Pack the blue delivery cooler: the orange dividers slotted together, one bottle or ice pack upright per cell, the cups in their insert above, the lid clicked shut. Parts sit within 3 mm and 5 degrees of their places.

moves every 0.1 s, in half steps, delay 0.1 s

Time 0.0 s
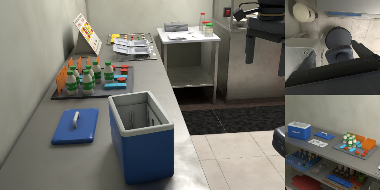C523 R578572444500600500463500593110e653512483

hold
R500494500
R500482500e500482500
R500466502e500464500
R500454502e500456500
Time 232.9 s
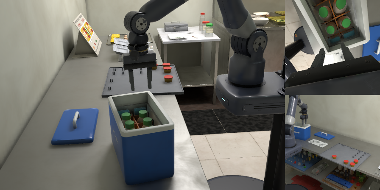C523 R495608511502600499401502487050e560504538

R483516609502506500500
R483522607502506500500
R484530601502504502500
R485538597502504502500
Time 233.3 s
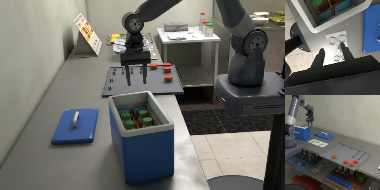C523 R491613533502600500400502491050e557505547

R484548595500504502500
R485562589500506502500
R488572577
R491582561502504500500
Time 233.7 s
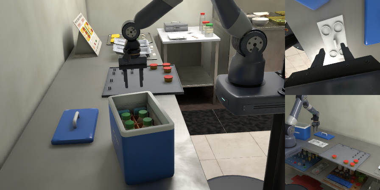C523 R487626552501600499400501494050e549510555

R494592546
R496588530502502502500
R499570514
R501544504
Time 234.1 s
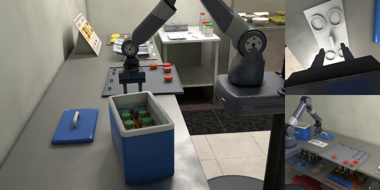C523 R486644559500600500400500496050e539519558

R502518502
R502502500500502500500
hold
hold
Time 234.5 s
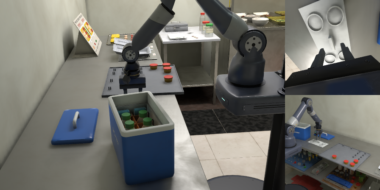C523 R486647559500600500400500497050e537521558

R502518498500500500480
R504540499
R502546498
R502538500
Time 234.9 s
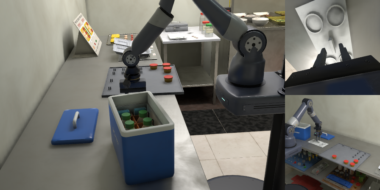C523 R487654559501600500400501497031e534525558

R502522500
hold
hold
hold
hold
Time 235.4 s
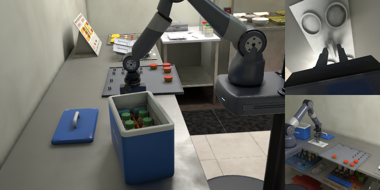C523 R487657558501600500400501497030e532527558

hold
R502498498
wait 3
R502498500500500502470
hold
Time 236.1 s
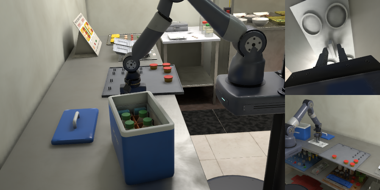C523 R487657558500600500400500497026e532527558

hold
hold
hold
hold
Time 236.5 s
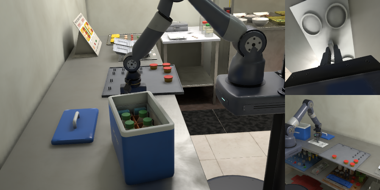C523 R487657558500600500400500497011e532526558

R502484500
R502456500
R502426500
R502402498
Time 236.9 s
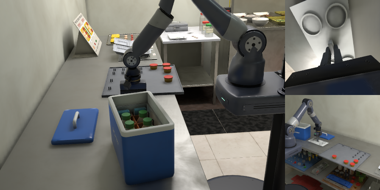C523 R487648558500600500400500497011e537521558

R503392497
R501390494500498498500
R503392488
R502392482500498500500
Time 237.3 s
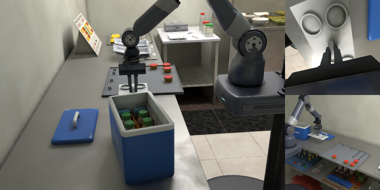C523 R487625557500600500400500496011e549509557

R504398470
R506410454498496500500
R506432432498494500500
R507460411500494500500
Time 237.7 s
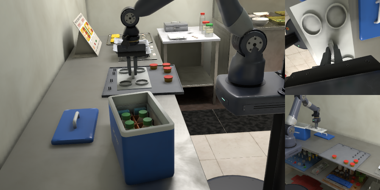C523 R487606547500600500400500493011e559503553

R508480397500494500500
R509486393500494500500
R508488395498494500500
R508486395498494500500
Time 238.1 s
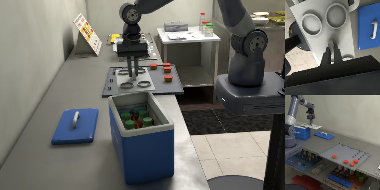C523 R489603524500600500401500489011e560503544

R508486395498494500500
R508486395500492502500
R509486393500492500500
R509486393498494500500
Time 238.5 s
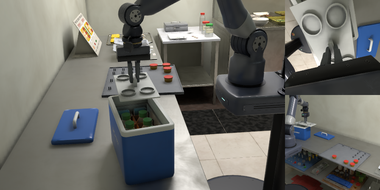C523 R490600501500600501401500484011e559506534

R510492398498494500500
R509502400498494500500
R507520418500494502500
R504536452500494502500
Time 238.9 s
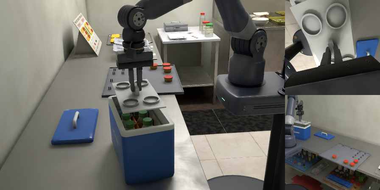C523 R492602480500600501402500479011e557512524

R504534482
R502516498
hold
hold
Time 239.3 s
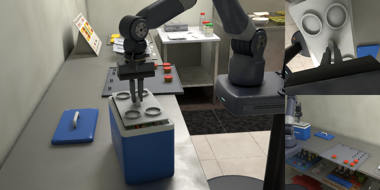C523 R492606477500600500402500478011e555513522

hold
R501498504
hold
R501496504
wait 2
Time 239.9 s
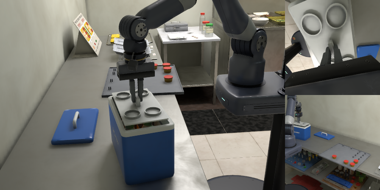C523 R492606477500600500402500478011e555513522

R502498502
hold
R503498505503498497500
R505500507505498495500
R505500507505500495500
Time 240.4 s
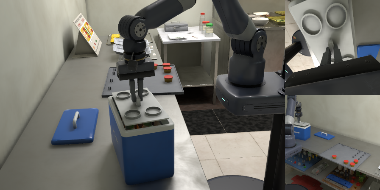C523 R492606478502600502403502477011e555514521

R505502507503500495500
R503508505
R502512502
R499510496
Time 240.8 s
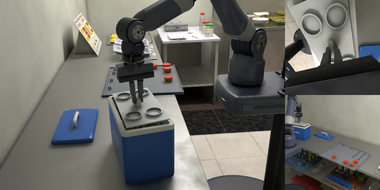C523 R492608478504600504403505477011e553516521

R497506493
R497508495
R500510500
R500514502500500502500
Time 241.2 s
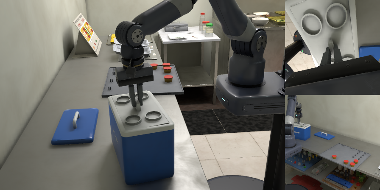C523 R492611477504600504403505477011e552517519

R502516502499500504500
R503518505497500505500
R503518507495498505500
R503518507495500503500
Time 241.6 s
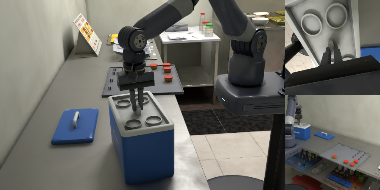C523 R492615477501600502403502477011e553517520

R502518502497500503500
R502518502
R503516503
hold
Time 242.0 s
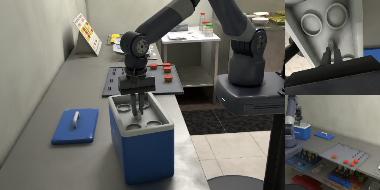C523 R492619478500600501403500477011e552518519

R502500502
R502498502500500502500
hold
hold
